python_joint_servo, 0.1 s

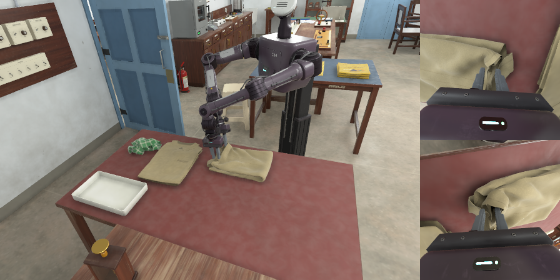R joints 77 32 -116 95 -33 -6 110, 448 -21 59, 9 43 -90, -62 73 29, 22. L joints 79 -5 -119 44 -72 8 3, 544 62 60, -5 18 -98, 63 -75 -17, 23. Torso joints 834. Base. Camera 1050 1089 932, -35 -76 -55, -88 46 -7
right.servo_j([1.342, 0.557, -2.024, 1.662, -0.572, -0.098, 1.927])
right.gripper.move(0.022)
left.servo_j([1.380, -0.080, -2.085, 0.773, -1.251, 0.138, 0.048])
left.gripper.move(0.023)
torso.move(0.834)
base.move(0.000, 0.000, 0.000)

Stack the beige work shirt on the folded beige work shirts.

right.servo_j([1.372, 0.558, -2.021, 1.700, -0.610, -0.151, 1.946])
right.gripper.move(0.028)
left.servo_j([1.412, -0.007, -2.041, 0.889, -1.222, 0.100, 0.080])
left.gripper.move(0.029)
